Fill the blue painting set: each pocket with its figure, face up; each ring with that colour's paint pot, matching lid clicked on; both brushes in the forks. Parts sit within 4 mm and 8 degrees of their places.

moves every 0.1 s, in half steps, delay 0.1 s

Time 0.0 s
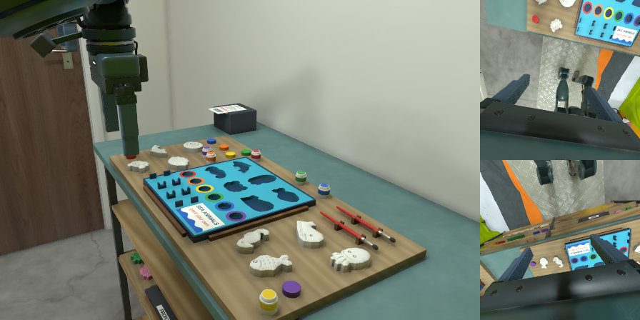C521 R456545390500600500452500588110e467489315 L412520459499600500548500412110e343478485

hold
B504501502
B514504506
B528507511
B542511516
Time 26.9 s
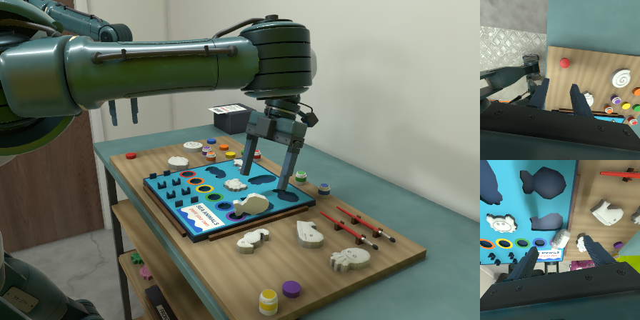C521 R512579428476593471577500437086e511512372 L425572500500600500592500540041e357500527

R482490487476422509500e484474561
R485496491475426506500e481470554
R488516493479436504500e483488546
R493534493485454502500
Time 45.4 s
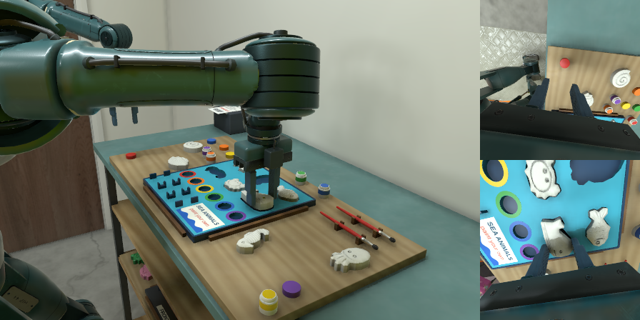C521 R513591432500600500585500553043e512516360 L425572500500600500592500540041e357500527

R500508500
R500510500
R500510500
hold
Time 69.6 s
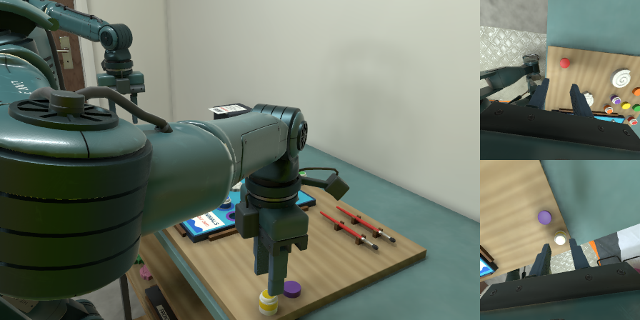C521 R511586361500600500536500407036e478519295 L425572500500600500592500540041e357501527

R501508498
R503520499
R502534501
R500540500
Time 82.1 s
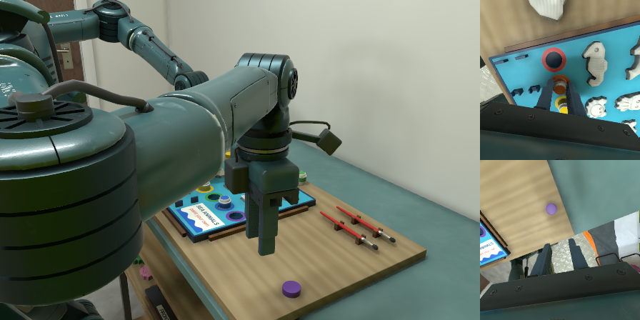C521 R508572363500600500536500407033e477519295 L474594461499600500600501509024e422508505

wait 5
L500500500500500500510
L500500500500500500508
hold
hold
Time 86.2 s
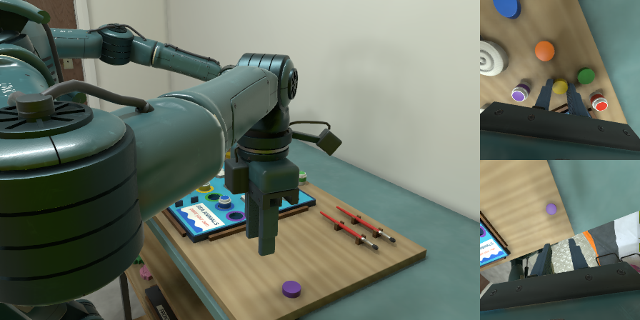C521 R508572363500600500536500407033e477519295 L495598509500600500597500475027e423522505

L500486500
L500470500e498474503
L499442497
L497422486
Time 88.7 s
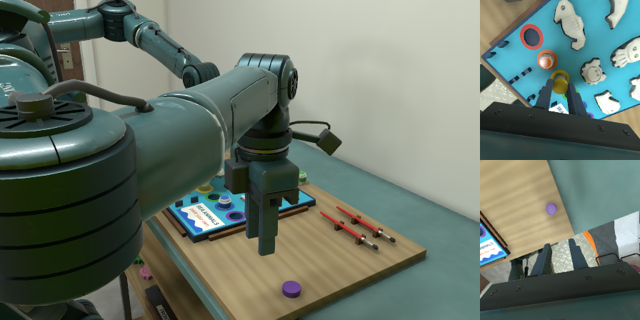C521 R508572363500600500536500407033e477519295 L480588450499600500597501475027e428507498

L498512499
L500512500
L500510500
L500510500
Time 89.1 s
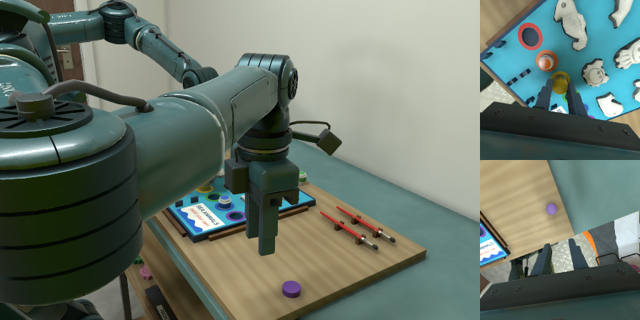C521 R508572363500600500536500407033e477519295 L480591450499600500597501475027e429509498

L500512500
L500516500
L500512500
L500508500
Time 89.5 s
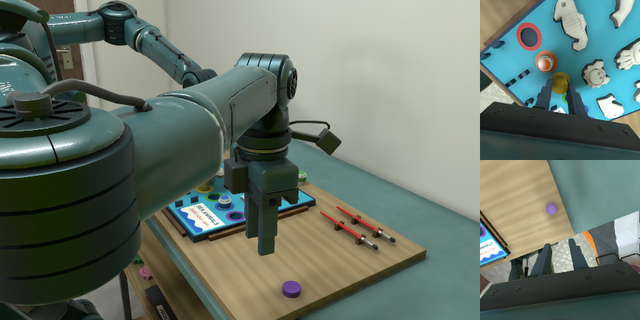C521 R508572363500600500536500407033e477519295 L480591450500600500597500475027e429509497

L500504500
L500500500
hold
hold
L500500500500500500510
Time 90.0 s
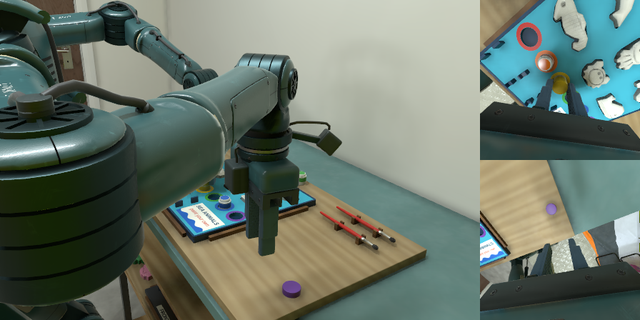C521 R508572363500600500536500407033e477519295 L480591450499600500597501475027e429509498

L500500500500500500508
hold
hold
L500492500
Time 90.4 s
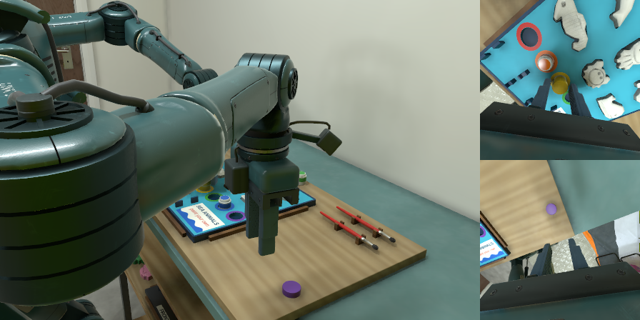C521 R508572363500600500536500407033e477519295 L480591450499600500597501475035e429509498

L500478500
L502462520
L505456553e474474526
L509464585499500502503e466480536
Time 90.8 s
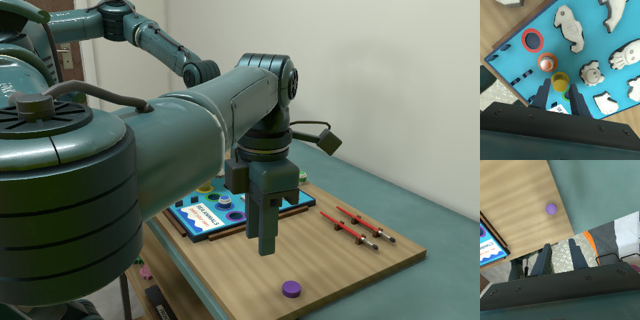C521 R508572363500600500536500407033e477519295 L481586453499600500597501475035e427507499

L512482611e460494541
L515496622e460508541
L514500626e464512536
L514500626e471514529
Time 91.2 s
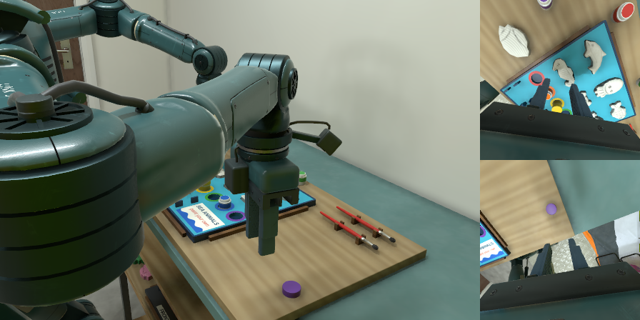C521 R508572363500600500536500407033e477519295 L484582476499600499597501475038e420505507

L514502626e477516521
L514500626501498498500e482516517
L512500625e492514509
L513502621
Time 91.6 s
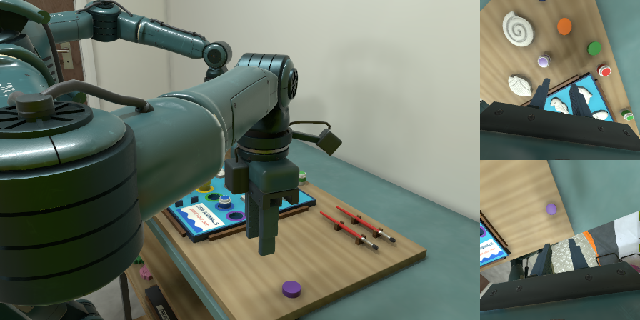C521 R508572363500600500536500407033e477519295 L487582503499600499597501475038e415509512

L514508612
L510518586
L507526546
L503526514
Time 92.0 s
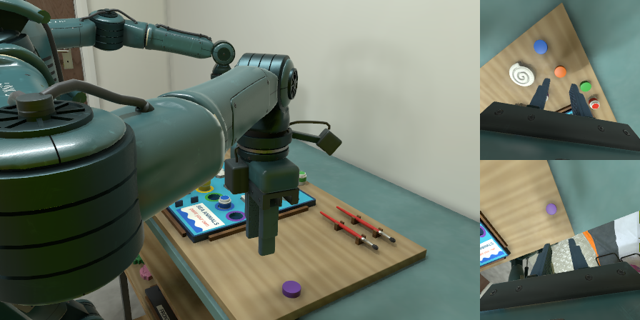C521 R508572363500600500536500407033e477519295 L489585523499600499597500476038e417514511

L502514501
hold
L500500500500500500500
hold
L501500498
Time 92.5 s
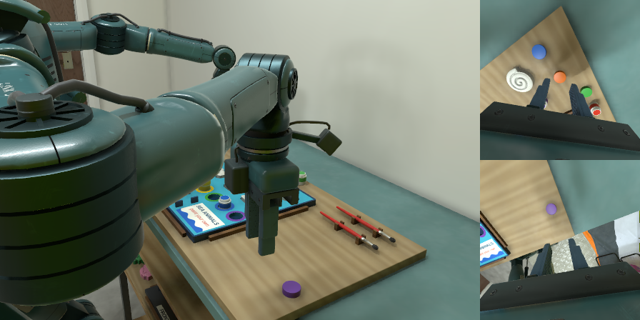C521 R508572363500600500536500407033e477519295 L489587524499600499597500475038e418516510

L501506498
L500516500
L499532502
L499548502
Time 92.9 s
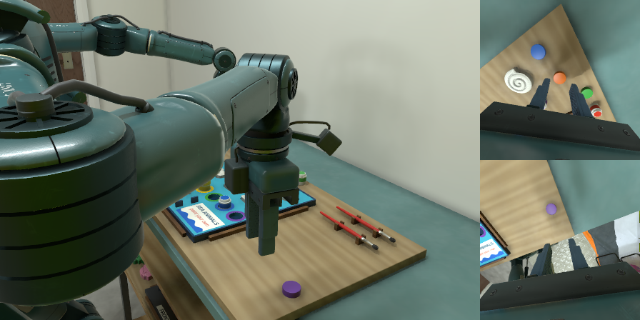C521 R508572363500600500536500407033e477519295 L489589524500600499597500475038e418517510

L500548500
L502534501
L502516501500500500480
hold
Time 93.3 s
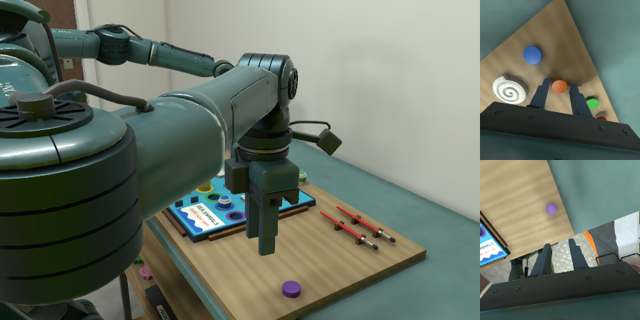C521 R508572363500600500536500407033e477519295 L490598524499600499597500475038e419523508

hold
L500500500
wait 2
L500492500
L500478500
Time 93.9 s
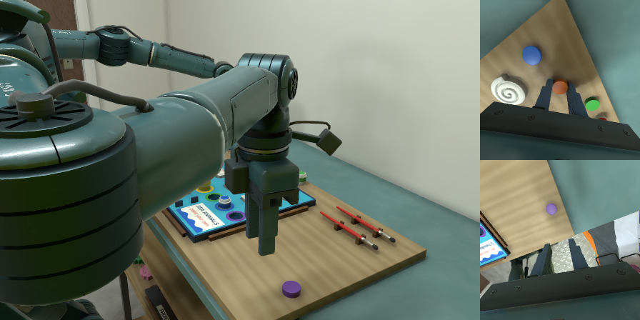C521 R508572363500600500536500407033e477519295 L490598524499600499597500475027e419523508

L498452496e491462511
L496426488
L491424461
L483450421500500500500
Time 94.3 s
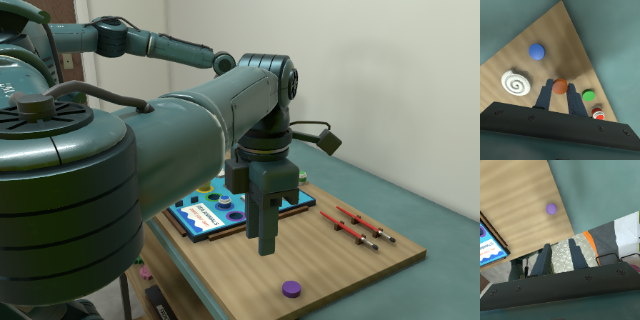C521 R508572363500600500536500407033e477519295 L489589523500600499597500475027e417516510

L475480391
L474494378
L474500378e498478499
L475500377e508476491
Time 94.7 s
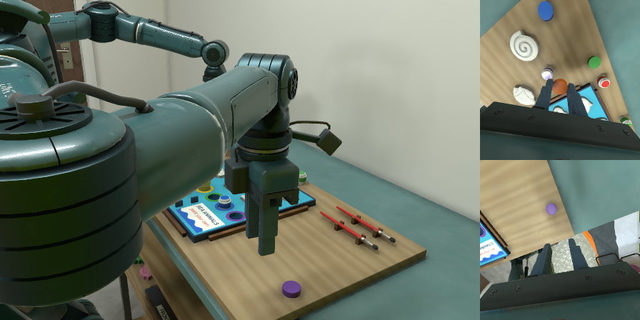C521 R508572363500600500536500407033e477519295 L484582503500600500597500475027e412509514

L474500378e517480484
L474502378e523482479
L473504383e526490476
L475508391e531496472
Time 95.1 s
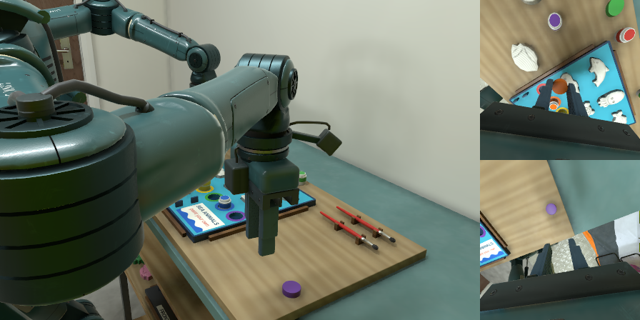C521 R508572363500600500536500407033e477519295 L479582478499600500597501475027e415504511

L482518419
L491528457
L498526485
L499514497
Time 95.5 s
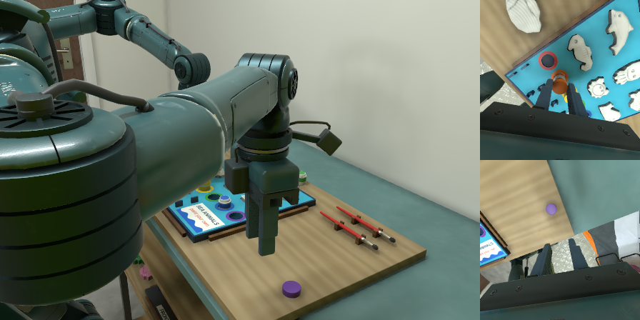C521 R508572363500600500536500407033e477519295 L475586461499600500597501475027e420505506

hold
hold
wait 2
L502504501
L501508503
